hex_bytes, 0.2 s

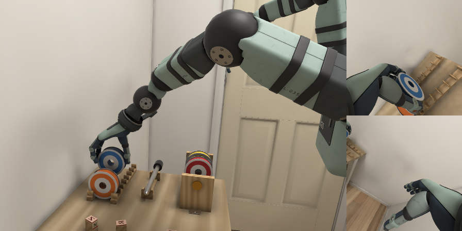R 171 60 991, 0 100 0, -93 0 36, 81, tips 13 -10 103, 18 89 104, 3 90 105, -11 90 102. L -153 295 637, 0 100 0, 99 0 -13, 72, tips 12 4 104, 18 -80 105, 3 -81 105, -10 -74 102. Base. Camera 1186, 1 25 97, 100 -5 0

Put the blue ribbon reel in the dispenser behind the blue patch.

8008008008008008000008008008008008008008008008008008008007E6945647800800800490800800800800800800800800800800800800800800800
